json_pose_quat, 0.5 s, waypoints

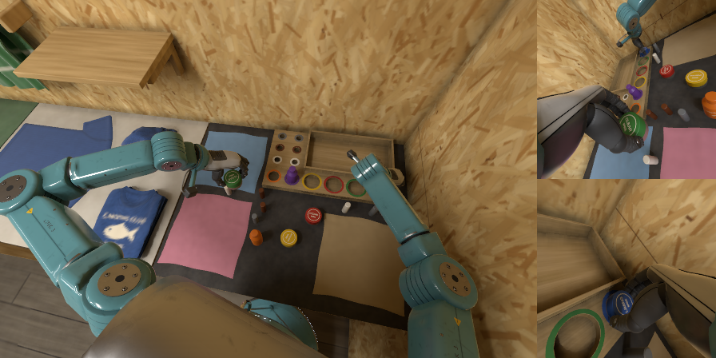R 656 -93 45, 3 -1 -100, 68 -73 3, 44, tips 15 16 124, 21 76 125, 3 75 125. L 411 303 168, 0 0 -100, -86 52 0, 44, tips 16 -16 124, 21 -75 126, 4 -76 126. Base. Camera 189 11 781, 38 28 -88, 50 -86 -6
{"right": {"position": [0.656, -0.093, 0.045], "rotation": [0.010, 0.931, 0.365, 0.010], "gripper": 0.044, "thumb": [0.015, 0.016, 0.124], "index": [0.021, 0.076, 0.125], "middle": [0.003, 0.075, 0.125]}, "left": {"position": [0.411, 0.303, 0.168], "rotation": [0.002, -0.492, 0.871, 0.001], "gripper": 0.044, "thumb": [0.016, -0.016, 0.124], "index": [0.021, -0.075, 0.126], "middle": [0.004, -0.076, 0.126]}, "base": [0.000, 0.000, 0.000]}

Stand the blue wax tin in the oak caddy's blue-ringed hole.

{"right": {"position": [0.656, -0.093, 0.040], "gripper": 0.030, "thumb": [0.016, 0.031, 0.122], "index": [0.020, 0.067, 0.124], "middle": [0.004, 0.070, 0.124]}, "left": {"gripper": 0.029, "thumb": [0.015, -0.033, 0.121], "index": [0.020, -0.065, 0.124], "middle": [0.004, -0.069, 0.123]}}
